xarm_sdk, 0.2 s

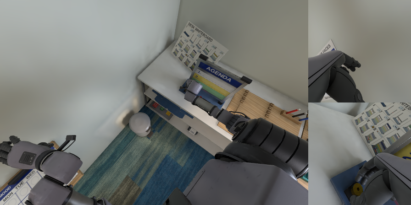R 359 -579 40, -1 0 -100, 54 -84 0, 31, tips 14 22 124, 22 67 125, 5 68 125, -12 41 58, -27 39 52. L 559 273 397, 65 28 -71, -57 -45 -69, 96, tips 15 12 123, 26 -105 124, 5 -106 125, -16 -106 122, -40 -102 103. Base. Camera 202 -41 869, 29 -28 -92, -70 -71 0
right.set_servo_cartesian([358.8, -579.2, 40.0, -179.8, 0.8, 32.8])
right.set_gripper_position(274)
right.move_thumb(14.3, 22.0, 123.8)
right.move_index(22.3, 67.5, 124.6)
right.move_middle(5.0, 68.4, 124.7)
right.move_ring(-11.6, 41.5, 57.8)
right.move_little(-27.5, 39.1, 52.4)
left.set_servo_cartesian([559.5, 273.3, 396.8, -135.7, -7.4, -58.8])
left.set_gripper_position(850)
left.move_thumb(15.0, 12.0, 123.1)
left.move_index(25.9, -105.4, 124.4)
left.move_middle(5.0, -106.2, 125.3)
left.move_ring(-16.1, -106.3, 121.7)
left.move_little(-39.7, -102.0, 103.2)
base.move(0.0, 0.0, 0.0)

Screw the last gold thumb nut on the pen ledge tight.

right.set_servo_cartesian([358.7, -578.8, 40.1, -179.8, 0.0, 59.5])
right.set_gripper_position(223)
right.move_thumb(15.2, 22.9, 124.3)
right.move_index(22.1, 64.0, 125.5)
right.move_middle(5.0, 63.6, 125.4)
right.move_ring(-11.8, 39.8, 65.6)
right.move_little(-26.8, 37.3, 59.7)
left.set_servo_cartesian([559.7, 273.2, 397.0, -135.7, -7.4, -58.7])
base.move(-0.1, 0.0, 0.0)
